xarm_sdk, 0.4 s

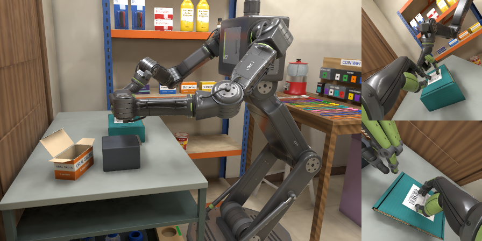R 535 -26 84, 0 7 -100, 100 0 0, 30, tips 15 25 124, 24 70 126, 7 70 125, -10 40 65, -21 39 59. L 538 86 131, -1 -72 -70, -4 70 -71, 2, tips 15 -34 125, 16 -59 125, 7 -43 74, -10 -41 66, -22 -39 59. Base. Camera 593 1127 372, -24 -94 -26, -97 24 2
right.set_servo_cartesian([535.2, -26.4, 84.5, -179.8, -4.2, 90.0])
right.set_gripper_position(267)
right.move_thumb(15.1, 24.8, 124.2)
right.move_index(23.5, 69.9, 125.5)
right.move_middle(6.7, 69.9, 125.3)
right.move_ring(-10.1, 40.5, 64.8)
right.move_little(-21.1, 38.9, 58.6)
left.set_servo_cartesian([538.1, 86.2, 130.7, -134.3, -1.9, -178.7])
left.set_gripper_position(18)
left.move_thumb(15.3, -34.3, 124.8)
left.move_index(15.6, -59.4, 125.4)
left.move_middle(6.5, -43.4, 74.5)
left.move_ring(-9.9, -40.7, 66.3)
left.move_little(-21.6, -39.5, 59.3)
base.move(0.0, 0.0, 0.0)

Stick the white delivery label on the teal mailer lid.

right.set_servo_cartesian([535.6, -22.5, 74.3, -179.8, -4.3, 90.0])
right.set_gripper_position(277)
right.move_thumb(15.2, 24.1, 124.2)
right.move_index(23.5, 70.2, 125.5)
right.move_middle(6.7, 70.3, 125.6)
right.move_ring(-10.1, 40.5, 65.6)
right.move_little(-20.7, 38.9, 58.9)
left.set_servo_cartesian([537.9, 86.1, 130.8, -134.3, -1.9, -178.7])
left.move_thumb(15.5, -34.1, 124.8)
left.move_index(15.6, -59.8, 125.4)
left.move_middle(6.2, -43.5, 74.1)
left.move_ring(-9.9, -40.7, 66.5)
left.move_little(-21.3, -39.4, 59.0)
base.move(-0.1, 0.0, 0.0)
